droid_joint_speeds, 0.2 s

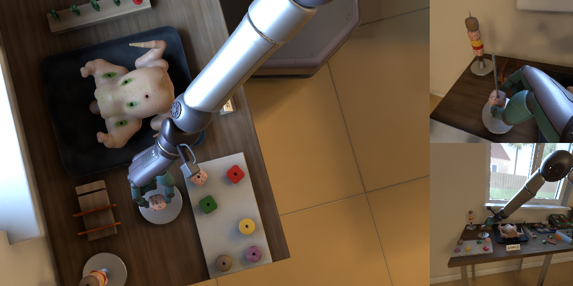R joints -35 66 -28 77 -21 -9 102, 742 223 93, 33 51 -80, 84 -54 1, 16, tips 16 26 124, 16 68 125, 6 45 63, -10 43 56, -22 42 51. Torso joints 789. Camera 667 311 1333, -7 -7 -99, -69 72 0

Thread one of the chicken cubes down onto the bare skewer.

[0.01, -0.02, 0.01, 0.01, -0.01, 0.01, -0.01, 0.99, -0.002, -0.030, 0.007, -0.004, 0.023, 0.006, 0.000, 0.000, 0.000, 0.000, 0.000, 0.000, 0.000, 0.000, 0.000, 0.000]
